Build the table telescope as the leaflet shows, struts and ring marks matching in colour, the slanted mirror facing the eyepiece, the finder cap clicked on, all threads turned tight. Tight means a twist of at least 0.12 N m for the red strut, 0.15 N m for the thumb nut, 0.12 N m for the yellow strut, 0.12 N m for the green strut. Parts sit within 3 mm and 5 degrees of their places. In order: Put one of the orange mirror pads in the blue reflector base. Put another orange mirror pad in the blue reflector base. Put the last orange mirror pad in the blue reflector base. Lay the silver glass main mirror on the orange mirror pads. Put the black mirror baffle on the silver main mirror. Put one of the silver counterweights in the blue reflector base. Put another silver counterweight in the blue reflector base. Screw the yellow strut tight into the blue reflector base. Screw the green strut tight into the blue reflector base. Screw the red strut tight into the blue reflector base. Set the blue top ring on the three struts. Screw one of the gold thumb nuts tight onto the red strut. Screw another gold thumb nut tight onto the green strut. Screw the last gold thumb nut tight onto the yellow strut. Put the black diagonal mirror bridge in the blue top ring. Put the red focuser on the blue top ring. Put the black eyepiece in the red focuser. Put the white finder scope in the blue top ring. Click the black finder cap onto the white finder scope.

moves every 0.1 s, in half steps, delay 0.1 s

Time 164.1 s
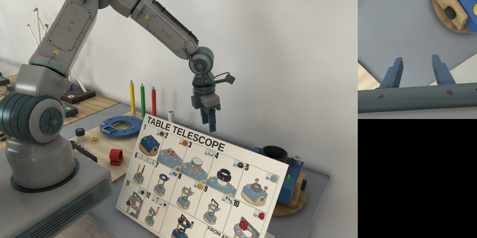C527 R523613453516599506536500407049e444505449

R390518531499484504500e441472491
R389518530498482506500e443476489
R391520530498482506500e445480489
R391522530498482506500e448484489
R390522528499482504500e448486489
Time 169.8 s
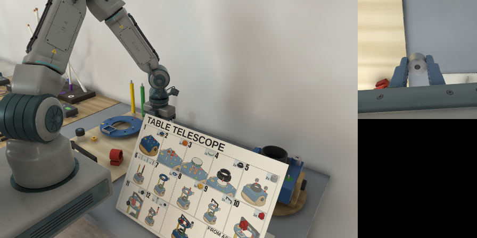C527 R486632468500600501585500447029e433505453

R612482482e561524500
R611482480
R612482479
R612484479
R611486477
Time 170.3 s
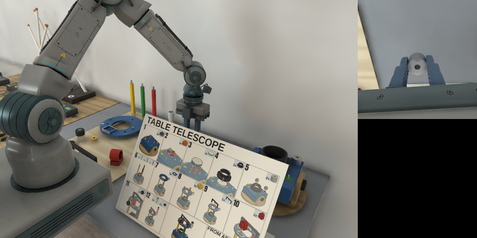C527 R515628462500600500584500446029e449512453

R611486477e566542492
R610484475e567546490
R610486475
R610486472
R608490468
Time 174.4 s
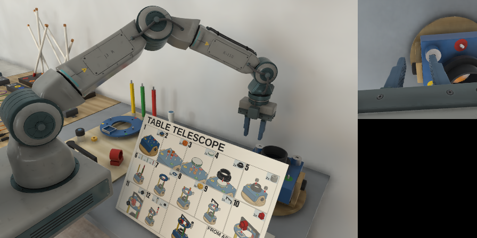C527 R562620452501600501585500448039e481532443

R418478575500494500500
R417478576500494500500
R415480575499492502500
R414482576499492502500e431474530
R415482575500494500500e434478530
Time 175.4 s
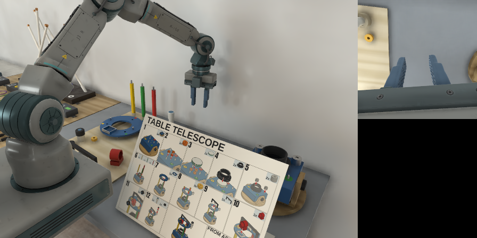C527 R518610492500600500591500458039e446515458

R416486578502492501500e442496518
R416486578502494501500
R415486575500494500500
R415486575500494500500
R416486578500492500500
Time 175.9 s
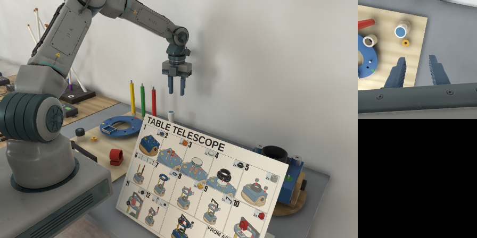C527 R495606512501600500593500464039e432514462

R416488578500492500500e456514520
R417488576500494500500e456518520
R415488575500494500500e462520519
R417488576502494501500e466522521
R416490578502492501500
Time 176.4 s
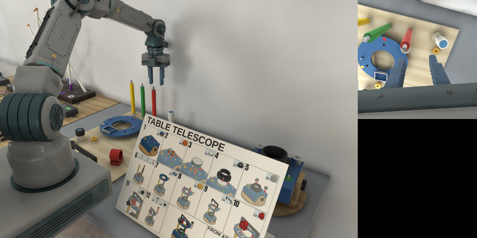C527 R473602533501600500595499470039e420518467

R414492576500492500500
R415492575500494500500
R421494572500494500500
R428496567
R442502553502498501500
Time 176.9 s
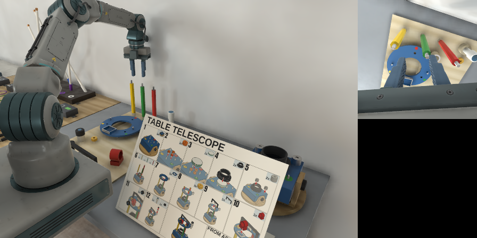C527 R451600552501600500597499476039e414526473

R460504537
R480502517
R493502508
hold
hold
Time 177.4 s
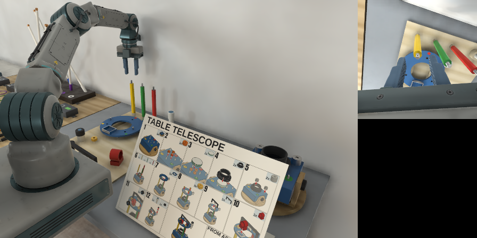C527 R444601559500600501597500476039e413533477

R501498498
hold
R500512497500498500500
R497536492500494500500
R495558490500494500500e483510504
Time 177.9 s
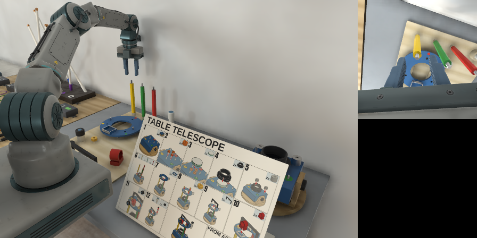C527 R444603559500600501597500477039e413533477

R497566495e486520509
R501564498e492526512
R503556500e498522511
R501540498
hold
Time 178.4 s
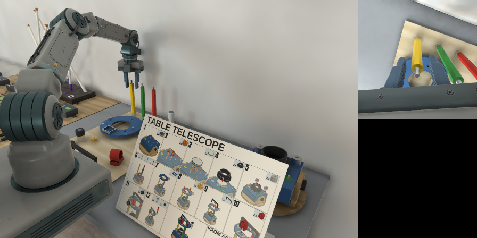C527 R443618558500600501598500479039e410537479

R500504500
R500498500
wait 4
R500498500
hold
hold
hold
R501500498500500500471
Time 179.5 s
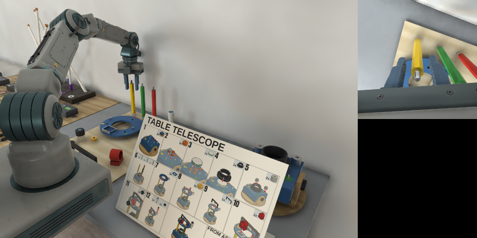C527 R443619558500600501598500479039e410538479

hold
hold
hold
R500486500
R498460496
R503438479
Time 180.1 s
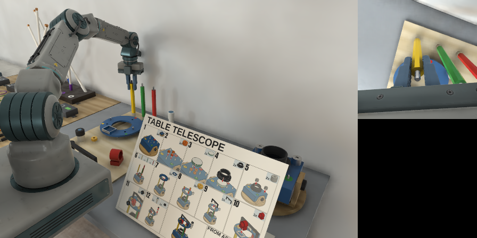C527 R443619558500600501598500479018e410538479

R511432451500502500500
R524438428500504500500
R536448414499504502500
R547460408497506500500e497430449
R552468407498506499500e500440452
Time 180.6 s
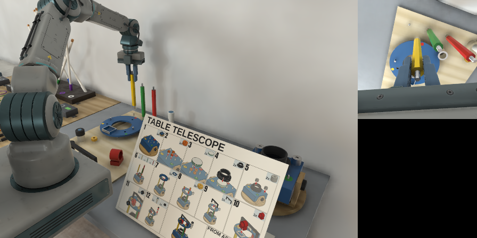C527 R448603544500600501597501477018e408520469

R552472407500506500500e505444451
R555476407500506500500
R558478407498508499500
R557482409498508499500
R559482408499506502500
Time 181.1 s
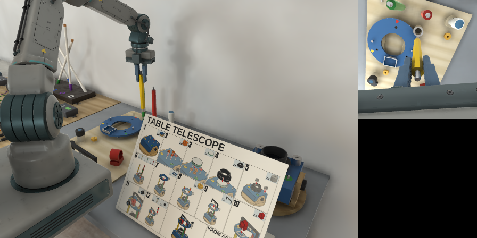C527 R462597520500600501596500471018e410505456

R561484410499506502500
R564486410500506500500e520472465
R561488410498506499500
R560488411498506499500
R564488412500506500500
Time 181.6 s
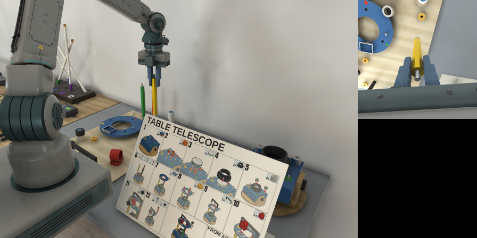C527 R478593496500600501594500466018e416496445

R567490412500508500500
R567490412500508500500
R567492415500506500500e530494481
R570492415500506500500
R570494415498506499500
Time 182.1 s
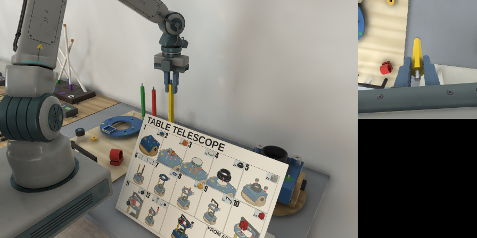C527 R495590473500600501592500460018e425492437

R571494416498506499500
R573496417500506500500
R574496419500508500500e548510500
R577496421498508499500e551516502
R577498424498506499500e555518501
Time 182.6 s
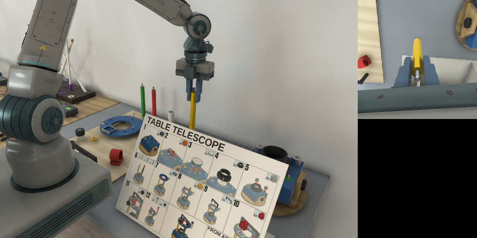C527 R514589451500600501589500455018e436493435

R580500427500506500500e562522499
R583500430500506500500e568528499
R588500436500506500500e572534497
R593502443501506498500e579540495
R595504456500506497500
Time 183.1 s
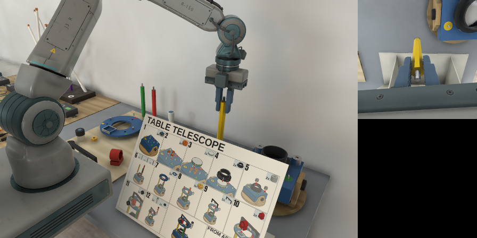C527 R536589432500600500586500450018e453500434

R592508472
R576512490500502500500
R550518501
R526516504
hold
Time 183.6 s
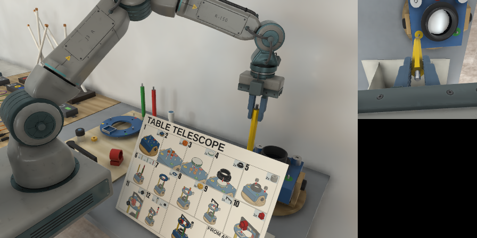C527 R557592425500600500585500447018e472512433

R502500501
hold
hold
hold
R500502500
R502506501
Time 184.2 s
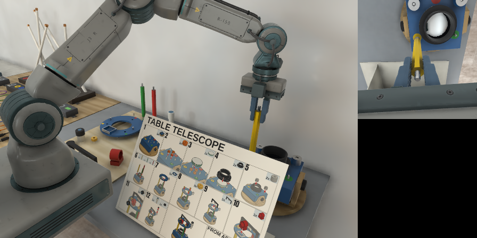C527 R558593426500600501585500447018e473513433

R502508501
R499508502
R497510500
R499510502
R500510500
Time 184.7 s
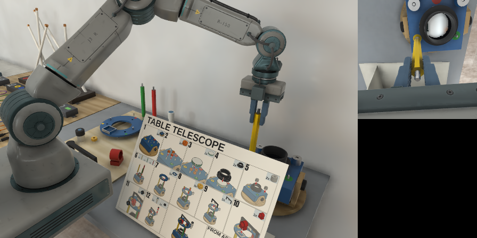C527 R558595426500600501585500447018e473513433

R500510500
R500510500
R500508500
R501500498
hold
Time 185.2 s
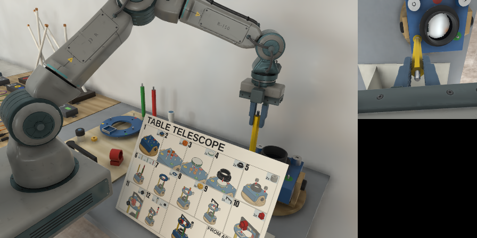C527 R558597426501600500585500447018e474514434

hold
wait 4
R501500498500508500500
R501500498500550500500
R501500498498594499500
R500500497498616499500e498522533
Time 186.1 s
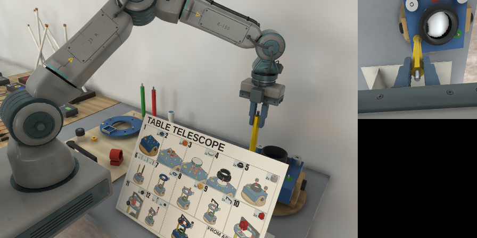C527 R558597426501600500577500436018e473514434

R500500497498620499500
R500500497497620500500
R500500497497620500500e502530531
R500500497497620500500
R498500499497620500500
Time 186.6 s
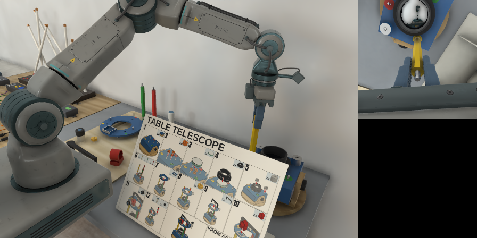C527 R558597426500600500480500402018e473520442

R498500499497620500500e502532528
R498500499497622500500
R500500500499622502500
R500500500497620500500e507534522
R500500500497620500500
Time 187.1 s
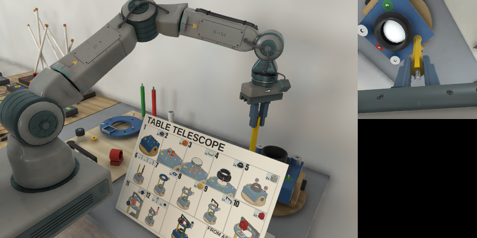C527 R558597425500600500404500473018e473527448

R500500500499620502500
R501500498499620502500e508532515
R502500501499620502500
R503500500499620502500
R503500500499620502500e506530511
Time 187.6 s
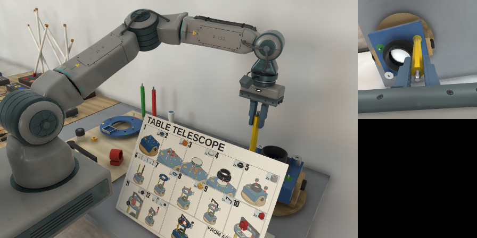C527 R557597426500600500432500573018e474535453

R503500500499622502500
R503500500497614500500
R504500498500572500500e505516504
R504500498500528500500
hold
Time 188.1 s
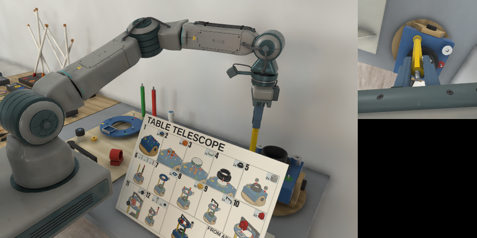C527 R557597426499600501521500598018e475541456

hold
R501500498
hold
hold
hold
R500500500
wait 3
R501500498500492500510
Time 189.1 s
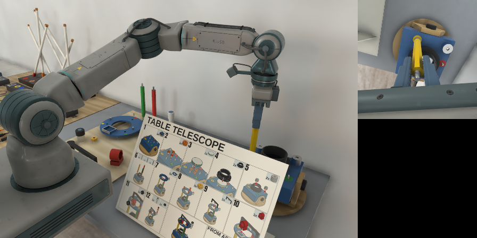C527 R557597426499600501523500597018e475541456

R501500498500450500509
R501500498501404498500e499482492
R501498498501380498500
R501500498500378500500
R500500500500376500500e499474486
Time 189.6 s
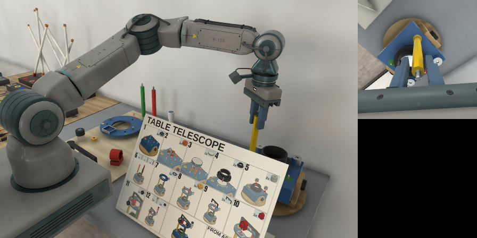C527 R557597425500600501456499590027e475538454

R500500500502376501500
R500500500500376500500e499476486
R500500500501376498500
R500500500500376500500e499474483
R501498498500378500500
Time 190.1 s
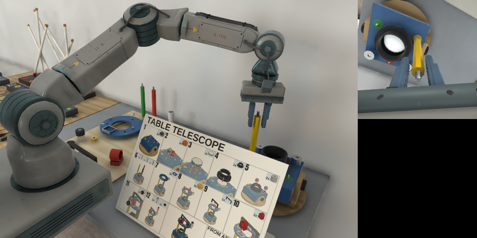C527 R558597426500600500400500499027e474531450

R501500498502378501500e499476480
R500500500502376501500
R500500500500376500500
R500498500500376500500e497472476
R500498500500376500500
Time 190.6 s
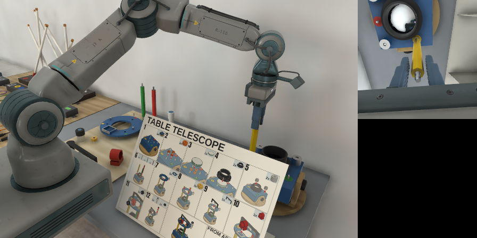C527 R558597425500600500457500410027e474523444

R500500500500378500500
R500500500500378500500e500476473
R498500499502376501500
R500500500502376501500
R501500498500376500500e501480472
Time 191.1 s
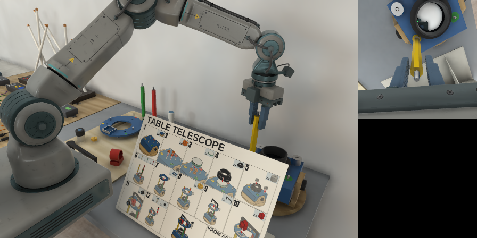C527 R558597426500600500563500422027e473516437

R500500500500378500500
R499500502500378500500
R498500499500376500500e502482467
R501498498500376500500
R499500502502376501500
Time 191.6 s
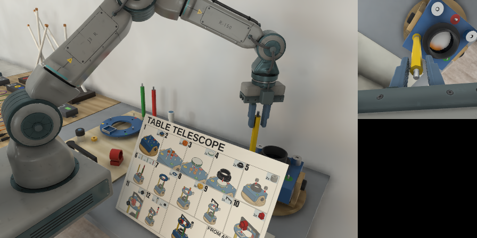C527 R558597425501600500597499523027e474511428

R500498500502378501500e504486469
R498500499502378501500
R500500503500384500500
R500500500501426498500
R501500498501472498500
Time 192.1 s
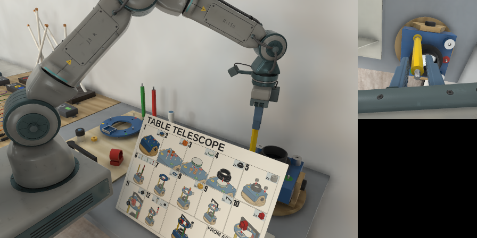C527 R558597426501600500527500596027e475508420

R500500500
hold
R500500500500510500482
R500500500499550502500
R500500497499596502500e498512530
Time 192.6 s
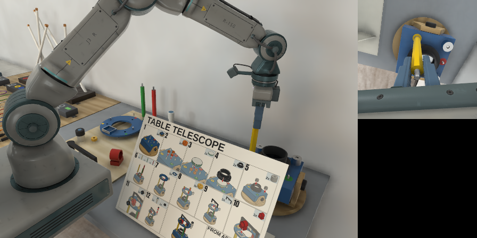C527 R558597426501600500529499596018e475508419

R498500499500618500500
R500500500500622500500
R500500500499624502500e497516537
R500500500499624502500
R500500500499624502500
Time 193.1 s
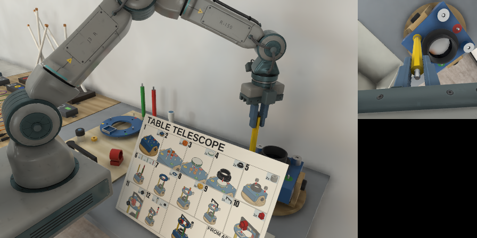C527 R558597425501600500598499521018e474510427

R502500501499624502500e498522536
R502500501499624502500
R502500501497622500500
R503500500499622502500e501528535
R503500500499624502500
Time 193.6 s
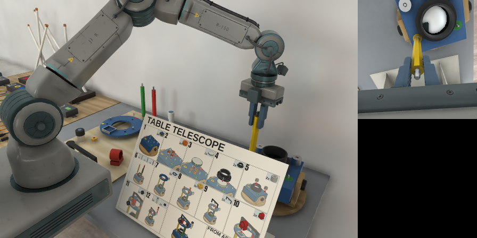C527 R557597425500600500562500421018e473515435

R504500501497624500500
R504500498499624502500
R504500498499624502500e505532528
R504500498497624500500
R504500498497624500500
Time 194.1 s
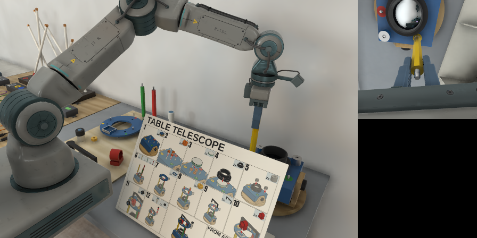C527 R557597426500600501455500410018e473522443

R504500498497624500500e504530522
R504500498497624500500
R503500497497622500500e506534524
R503500497499622502500
R503500497499624502500e505534518
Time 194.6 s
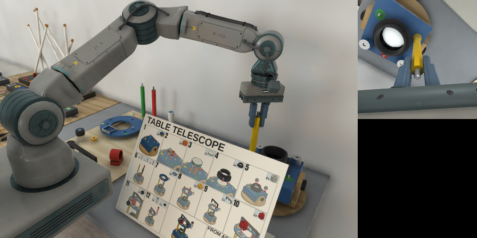C527 R557597426500600501400500501018e474529450

R501500498499624502500
R500500497499624502500e505532515
R500500497499624502500
R500500497499624502500
R498500499499624502500e509530511
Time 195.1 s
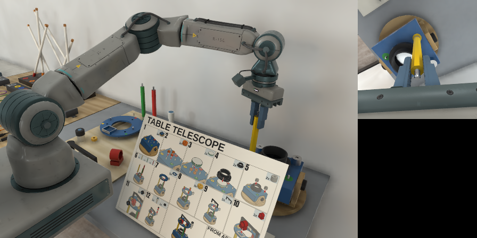C527 R558597426501600501458500591018e474537454

R498500499499616502500
R500500500499574502500
hold
hold
hold
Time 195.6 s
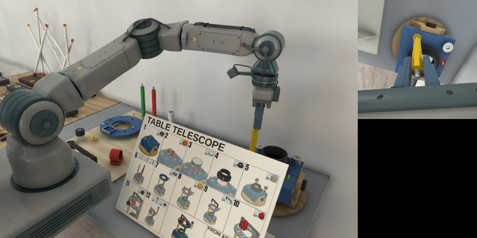C527 R558597425501600500522500597018e475541456

hold
R499500502
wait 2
R499500502500452503510e501496496
R499500502500402503509
R500500500500378500500e499476489
R500500497500376500500
R498500499500376500500e498474487
